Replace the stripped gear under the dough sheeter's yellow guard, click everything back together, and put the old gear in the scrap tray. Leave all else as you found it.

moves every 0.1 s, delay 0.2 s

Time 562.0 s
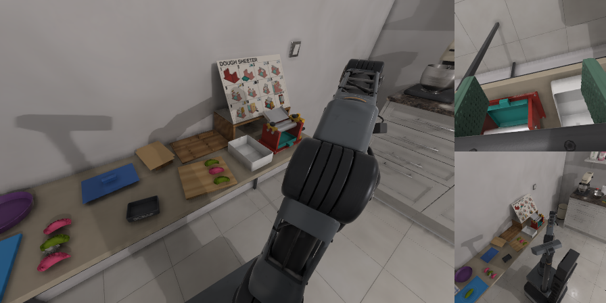C538 R584574358500600500412500453094e536544291 E472537

hold
E509501
E532503
E564507
E598510
E624513
E639515
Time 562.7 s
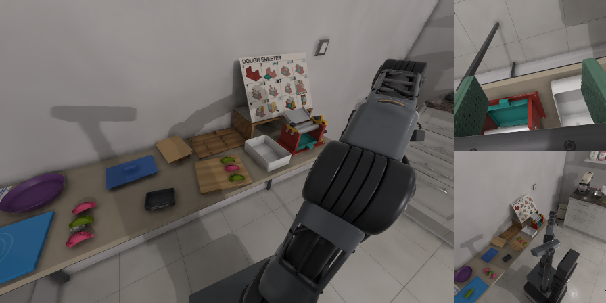C539 R610574338500600500404500473094e549543282 E485539

E641515
E631514
E607512
E573508
hold
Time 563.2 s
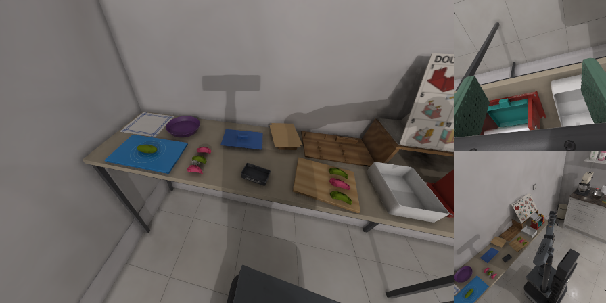C543 R656572241500600500410500543094e573541238 E525543

hold
hold
hold
hold
hold
hold
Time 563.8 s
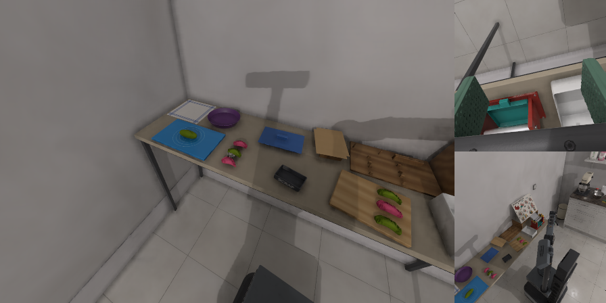C544 R656572220500600500416500555094e574541229 E533544

R500498500
R500494500e500494500
R500488500e500487500
R500482500e500481500
R500478500e500480500
R500474500e501480500
R500477500e501480500
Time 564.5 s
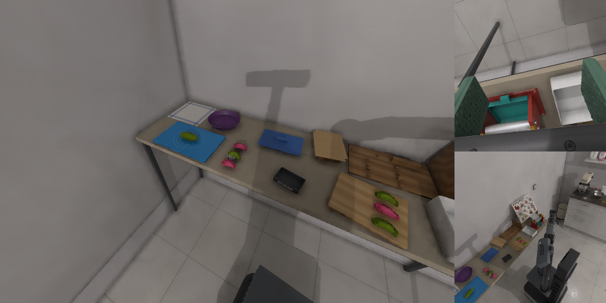C544 R656571220500600500416500555094e574540229 E533544

R500479500e500479500
R500478500e500479500
R500480500e500480500
R500481500e500480500
R500480500e500480500
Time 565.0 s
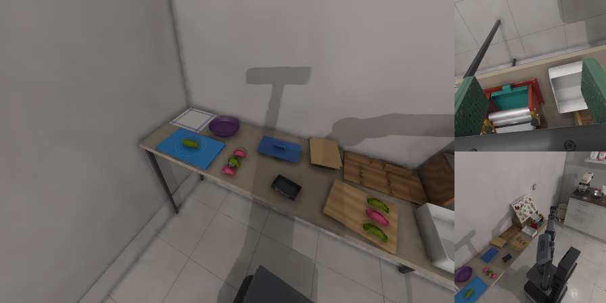C544 R656570220500600500416500555094e575540229 E533544

R500478500e500479500
R500480500e500479500
R500480500e500479500
R500480500e500479500
R500479500e500479500
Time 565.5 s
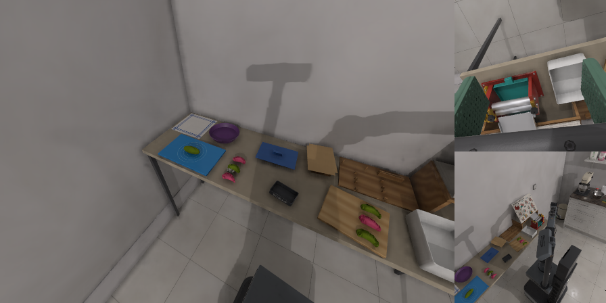C544 R656570220500600500416500555094e575540229 E533544

R500480500e500479500
R500484500e499479500
R500490500e499483500
hold
hold
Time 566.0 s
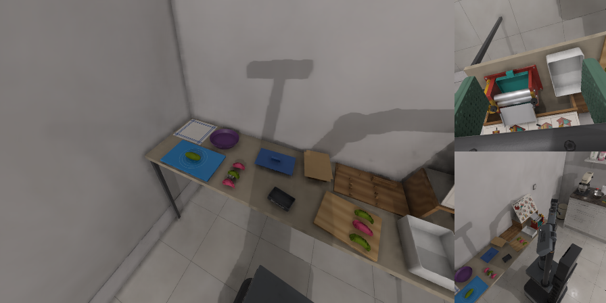C544 R656571220501600500416501555094e574540229 E533544

hold
hold
hold
R493502508500500500460
R484506516500500500460
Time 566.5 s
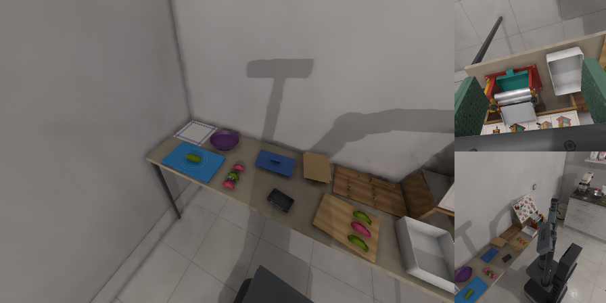C544 R656572220500600500416500555094e574541229 E533544

R473510526500499500460
R465513533
R462515536500500500460
R461515537500500500460
R462515537500499501460
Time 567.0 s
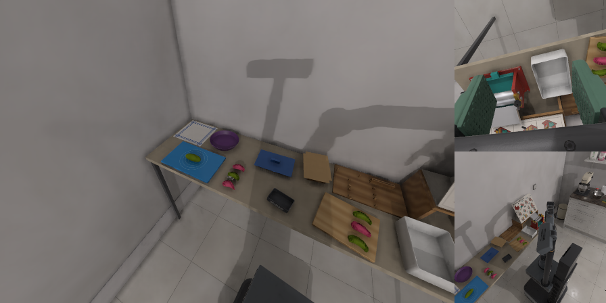C544 R642578234501600499416501554068e558538231 E533544

R462515537
R462515536
R461515537501499500500
R461515537
R461516537
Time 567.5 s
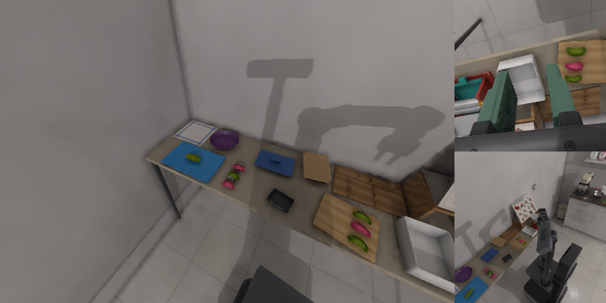C544 R621587254501600499415501553028e541539226 E533544

R462515537
R462515538
R462515537500499501500
R461515537
R461516538
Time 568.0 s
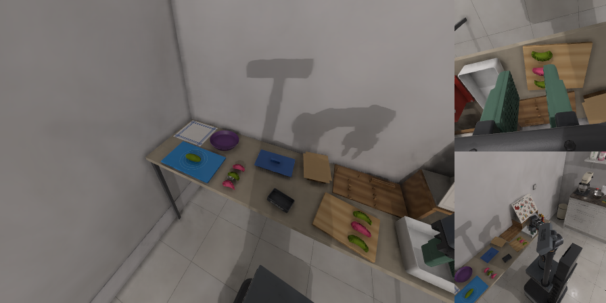C544 R600595273501600499415501552028e538541216 E533544

R462516538
R461516538501499501500
R462515538
R461515539
R462515538
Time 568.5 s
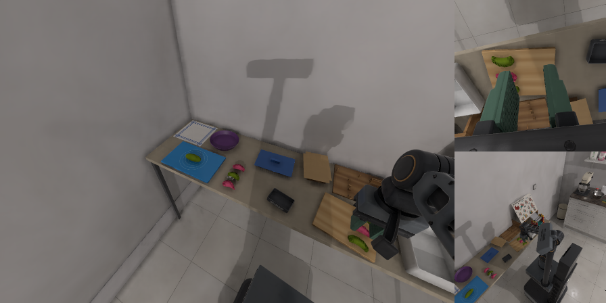C544 R579604294501600499414501551028e548540217 E533544

R462516538501499500500
R461516538
R461516538500499501500
R461516539
R462516539
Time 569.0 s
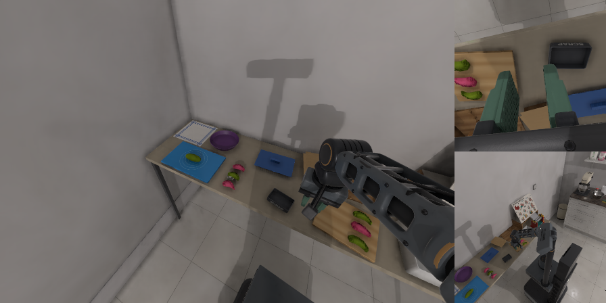C544 R558612313501600499413501550028e553538233 E533544

R462516538
R461517538501499500500
R461519539
R462521538
R463523537
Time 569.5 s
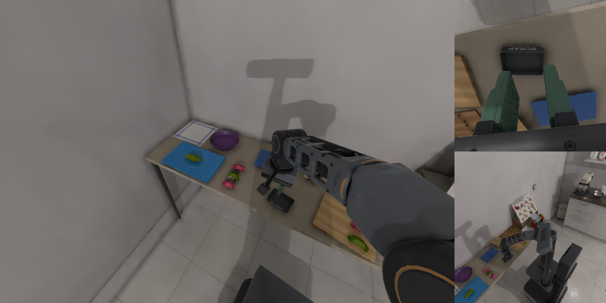C544 R538621333501600499413501549028e549542255 E533544

R464525536501499501500
R464528536
R465529535
R465529535
R466528535500499501500
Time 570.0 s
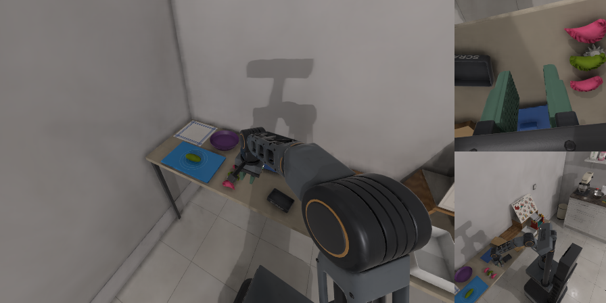C544 R518635352500600500413501548028e540554276 E533544

R467527533
R475522526
R482516518
R492508510501500500500
hold
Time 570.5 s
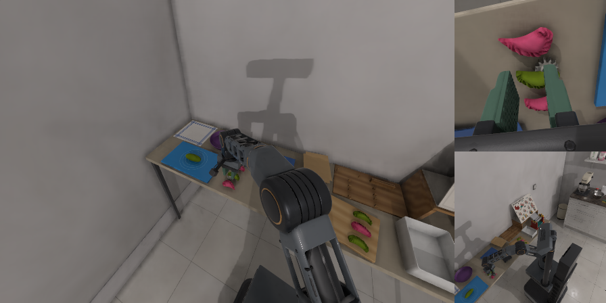C544 R504647366500600499412500548028e531571291 E533544

hold
R500500500
R500502501
R501507503
R502514507
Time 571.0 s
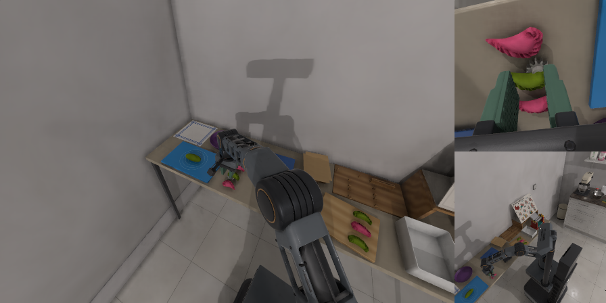C544 R503648367500600500412500548028e531573292 E533544

R503521510
R503525512
R503525510
R502522507
R501516504
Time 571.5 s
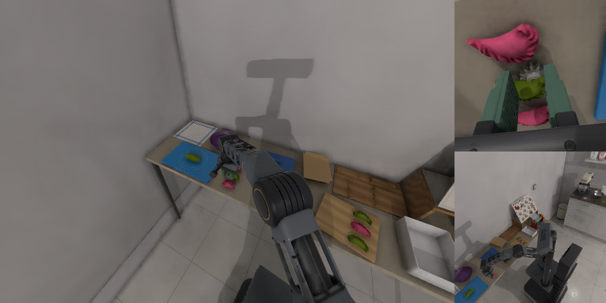C544 R504659372500600500412500548028e530581297 E533544

R500511502
R500506500
hold
hold
hold
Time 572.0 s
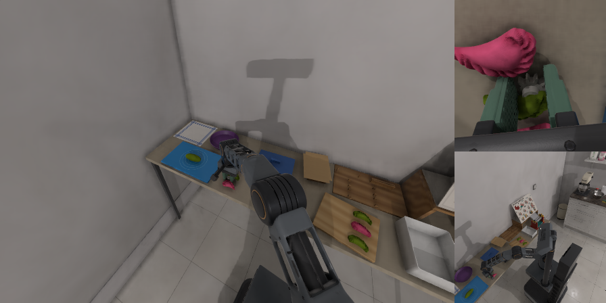C544 R504664373500600500412500548028e530584298 E533544

R500499500500500500472
hold
hold
hold
hold
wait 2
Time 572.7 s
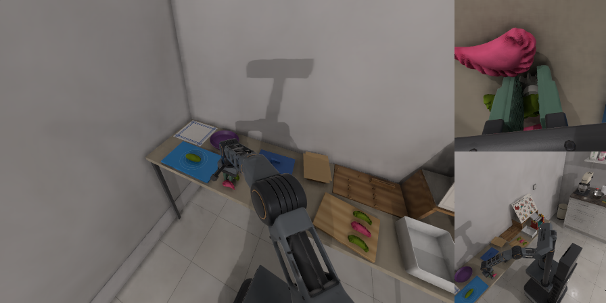C544 R504664373500600500412500548016e530584298 E533544

hold
R494500501
R488499503
R483499505
R482497507
R484488507
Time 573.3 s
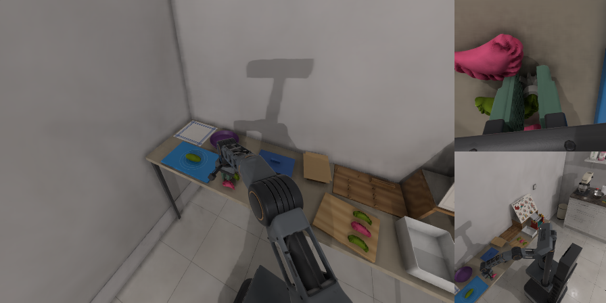C544 R500664374500600500412500548016e528588299 E533544

R488477505
R496463499
R503454492500501501500
R512453481500503500500
R519459471500505500500
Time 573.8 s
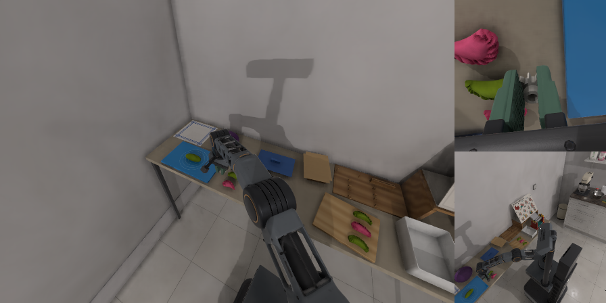C544 R495649375500600500412499548016e527585297 E533544

R524468463500505500500
R527475458500504500500
R529483455499504500500
R529489454499504500500
R529492454499504499500
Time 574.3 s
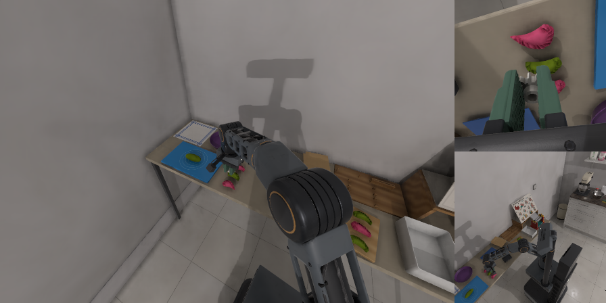C544 R508633355499600501417499555016e536557279 E533544

R530491453499504499500
R529491454499504500500
R529492454499504500500
R529492454500504500500
R527492456500504499500
